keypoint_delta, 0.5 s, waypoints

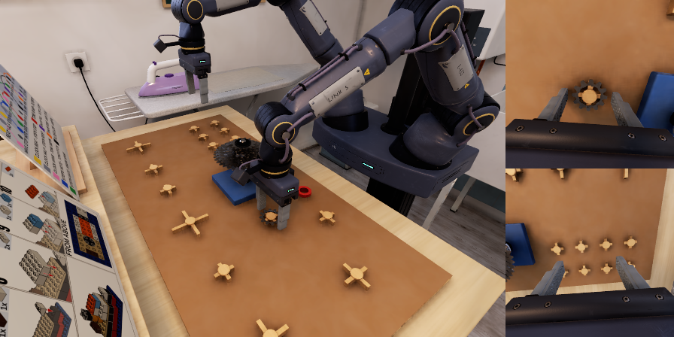R -163 289 818, 0 100 2, -56 -2 83, 80. L 44 448 476, 0 100 0, -56 0 83, 67. Base. Camera 482, 0 56 83, 100 0 0

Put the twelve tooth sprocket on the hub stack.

R500500500 L499499499516499480487499522 B500500500
